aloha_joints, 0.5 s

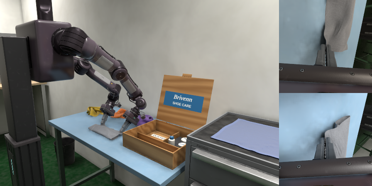R joints 64 -4 -143 22 -73 65 31, 416 -133 25, -63 20 -75, -76 0 65, 2. L joints 65 -9 -143 22 -68 66 41, 415 71 25, -63 -21 -75, -77 0 64, 2. Torso joints 861. Base. Camera -363 -1035 523, 71 68 -21, 69 -72 0
[1.127, -0.158, -2.499, 0.389, -1.184, 1.155, 0.714, 0.02, 1.125, -0.064, -2.496, 0.385, -1.282, 1.140, 0.539, 0.02, 0.861, 0.000, 0.000, 0.000]

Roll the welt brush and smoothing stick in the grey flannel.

[1.129, -0.147, -2.457, 0.400, -1.222, 1.116, 0.684, 0.00, 1.123, -0.058, -2.460, 0.386, -1.312, 1.106, 0.515, 0.00, 0.861, 0.000, 0.000, 0.000]
